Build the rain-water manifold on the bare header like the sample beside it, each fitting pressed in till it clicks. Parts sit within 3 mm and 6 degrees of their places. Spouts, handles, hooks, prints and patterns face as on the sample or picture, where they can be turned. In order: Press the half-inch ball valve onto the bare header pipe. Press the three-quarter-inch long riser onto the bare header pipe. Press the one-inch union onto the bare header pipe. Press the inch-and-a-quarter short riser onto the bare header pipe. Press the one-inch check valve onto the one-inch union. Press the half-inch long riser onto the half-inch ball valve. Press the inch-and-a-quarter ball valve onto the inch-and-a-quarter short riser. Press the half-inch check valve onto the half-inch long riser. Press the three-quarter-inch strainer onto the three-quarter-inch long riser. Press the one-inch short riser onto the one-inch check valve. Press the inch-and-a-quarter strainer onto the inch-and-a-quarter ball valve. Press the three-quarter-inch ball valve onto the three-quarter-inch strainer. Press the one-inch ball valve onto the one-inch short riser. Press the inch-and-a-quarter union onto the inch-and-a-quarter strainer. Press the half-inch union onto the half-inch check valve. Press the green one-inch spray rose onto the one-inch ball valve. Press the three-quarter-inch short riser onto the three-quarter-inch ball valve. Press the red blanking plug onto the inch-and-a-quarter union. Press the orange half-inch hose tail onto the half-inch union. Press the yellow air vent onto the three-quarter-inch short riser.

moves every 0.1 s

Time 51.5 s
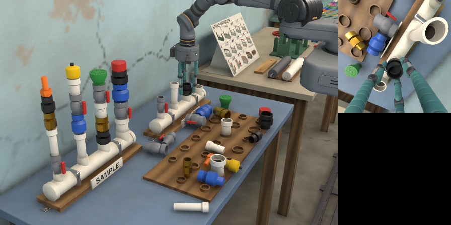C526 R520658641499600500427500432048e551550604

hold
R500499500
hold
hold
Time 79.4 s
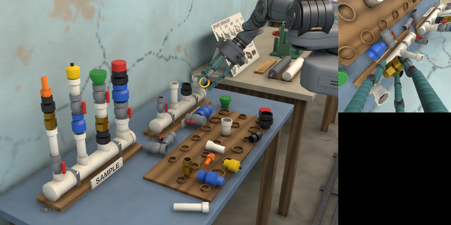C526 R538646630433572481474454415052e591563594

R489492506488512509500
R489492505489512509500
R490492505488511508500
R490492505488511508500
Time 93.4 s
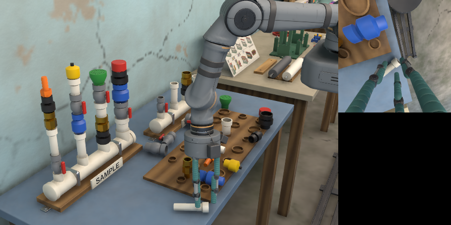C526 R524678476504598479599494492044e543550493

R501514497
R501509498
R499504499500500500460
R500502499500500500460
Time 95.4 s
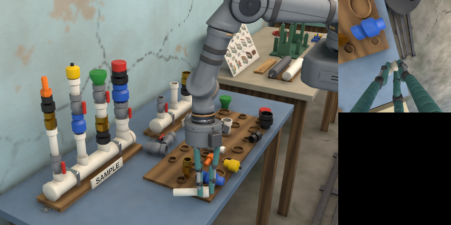C526 R524668475504598479600494492025e545541492

R500500500
R500499500500501500500
R499498502499503499500
R499496505498505498500
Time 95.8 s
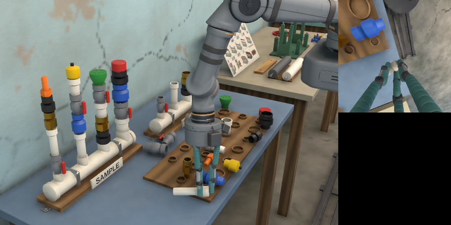C526 R524667476504597478599493489025e545541493

R498491509496510497500
R497488512495514496500
R496486515494516495500
R496486516494516494500
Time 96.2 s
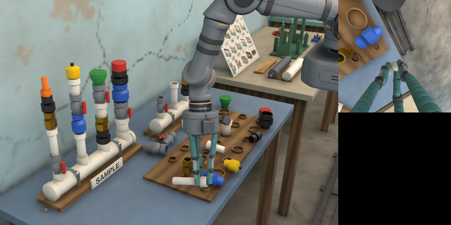C526 R522662481504595470594486469025e544538501

R495487517494516494500
R495487517494517494500
R496488517493517494500
R495488517493517495500e500497527
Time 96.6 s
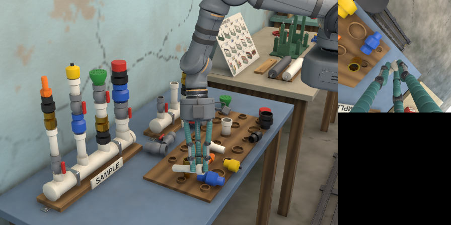C526 R521656489503591460582475448025e542535512

R495488519493517495500e502497528
R495489518493516496500e502498527
R494489519493517496500
R494489520493517495500
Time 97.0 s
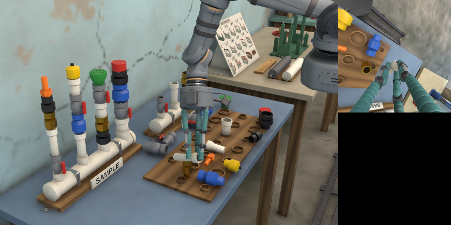C526 R518651497497587450565464433025e543533524

R494489520493517496500
R494490520493517497500
R495490521492517497500
R494490521492517496500
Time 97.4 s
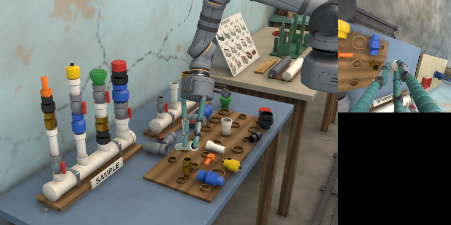C526 R516646506487581443544453423025e545532536

R493490522492516497500
R493490522492516497500e509500524
R493490523491517498500
R494491522491517498500
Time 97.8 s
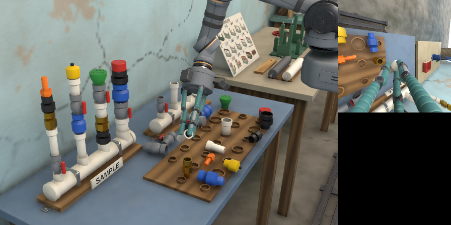C526 R513642516475574438522442422025e548532547

R493491524491517498500
R492491525492516499500
R492491526491516499500
R493490526491516499500
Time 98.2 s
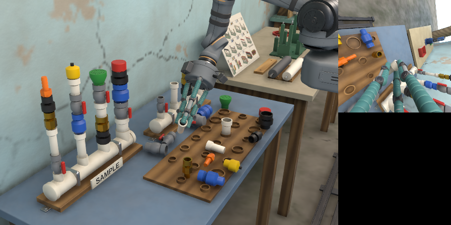C526 R510638527460566436502431427025e552533559

R493490527491517500500
R492491528490517501500
R492491528490516501500e513507522
R491491530490516501500
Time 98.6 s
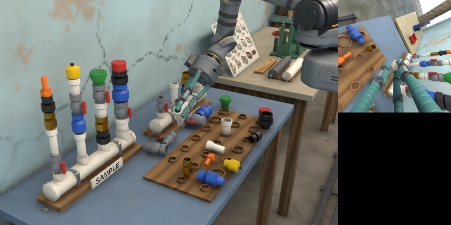C526 R507634540444556439486422440025e558535569

R491491530490516502500
R491490532490516503500
R491490533490515503500
R490490534490515504500
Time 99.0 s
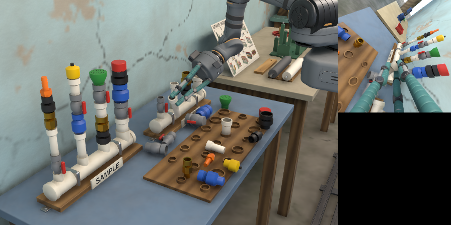C526 R504629554428545447478413457025e563538579

R490490536490515505500
R490491537489515505500e511514518
R490491538489515506500e511516516
R490490539490514507500
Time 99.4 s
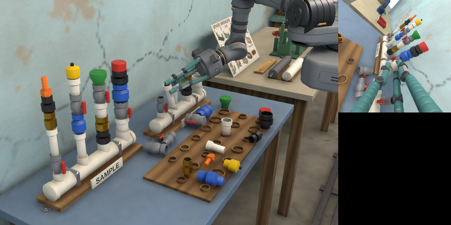C526 R500625570415531458478406476025e568544587

R489490541490513509500
R489490543490513510500
R489491542490512511500
R490493538491511511500
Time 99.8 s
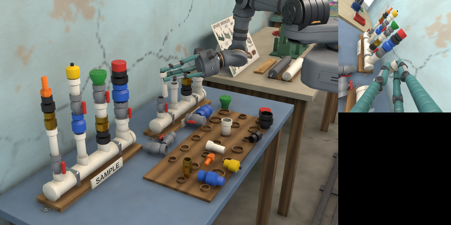C526 R496621589405512471490401493025e571553596

R492500530493508509500
R495506521495506507500
R497509511497504504500
R499508503
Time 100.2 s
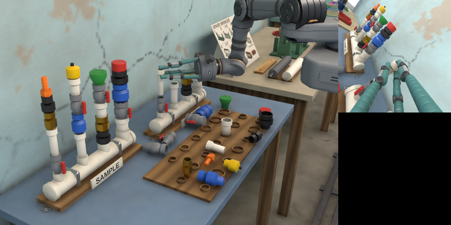C526 R495623597403501477499400500025e571565599

R500505500
hold
hold
hold
R500501499501500500500
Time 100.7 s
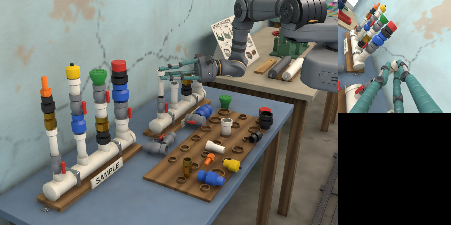C526 R495624597403502478498400499025e571566600

R499503498
R499505499501500500500e500506497
R500507499e501508497
R501511499501500500500e501510499
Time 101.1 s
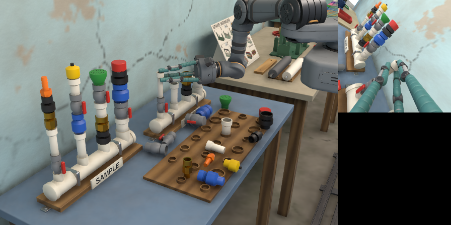C526 R495626596403502477499400498025e571568599

R500514500
R500516501
R500516501
R499517501
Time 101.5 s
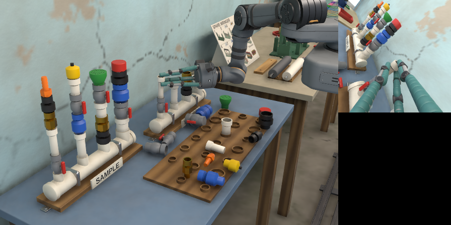C526 R495630596403500477501400497025e571574599

R497502501500500499500
hold
hold
hold
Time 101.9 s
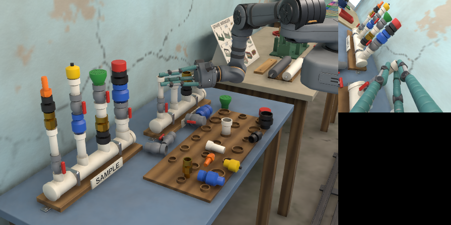C526 R495630596403501477500400497025e571572599

hold
hold
R499501500
R499500500
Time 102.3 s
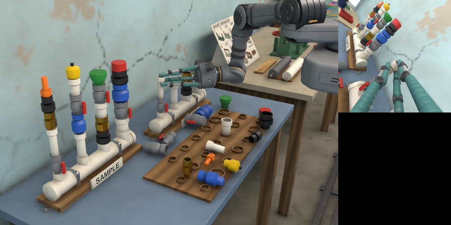C526 R495630596403501477500400497025e571573599

hold
R499499501500501500500
R499498501500502499500
hold
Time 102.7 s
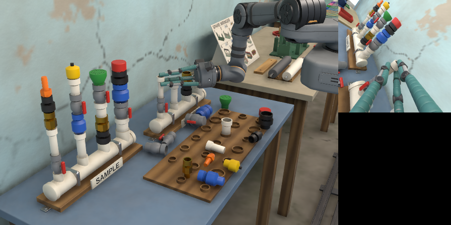C526 R495630596403502478498400497025e571571599

R499498501500501500500
hold
hold
R500498500501500501515
